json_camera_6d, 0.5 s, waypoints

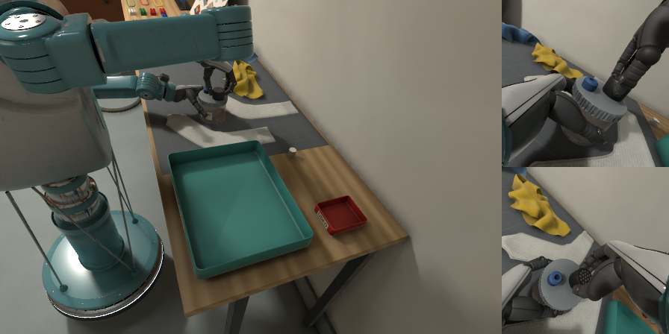R -108 -253 923, -12 71 70, 92 -18 34, 33, tips 14 22 124, 22 70 125, 5 71 125. L -136 -210 983, 77 64 2, -47 59 -66, 85, tips 17 5 125, 22 -95 125, 5 -96 125. Base. Camera 600, 11 -70 -70
{"right": {"position": [-0.108, -0.253, 0.923], "rotation": [-0.369, -0.684, 0.629, 0.922, -0.184, 0.341], "gripper": 0.033, "thumb": [0.014, 0.022, 0.124], "index": [0.022, 0.070, 0.125], "middle": [0.005, 0.071, 0.125]}, "left": {"position": [-0.136, -0.210, 0.983], "rotation": [0.432, -0.497, -0.753, -0.473, 0.586, -0.658], "gripper": 0.085, "thumb": [0.017, 0.005, 0.125], "index": [0.022, -0.095, 0.125], "middle": [0.005, -0.096, 0.125]}, "base": [0.000, 0.000, 0.000]}

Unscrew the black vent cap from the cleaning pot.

{"right": {"position": [-0.108, -0.251, 0.922], "rotation": [-0.973, -0.223, 0.063, 0.200, -0.668, 0.717], "gripper": 0.017, "thumb": [0.017, 0.056, 0.112], "index": [0.020, 0.048, 0.118], "middle": [0.005, 0.060, 0.122]}, "left": {"position": [-0.135, -0.210, 0.984], "rotation": [0.432, -0.499, -0.752, -0.469, 0.588, -0.659], "gripper": 0.070, "thumb": [0.014, -0.031, 0.126], "index": [0.020, -0.068, 0.125], "middle": [0.004, -0.080, 0.125]}, "base": [0.000, 0.000, 0.000]}
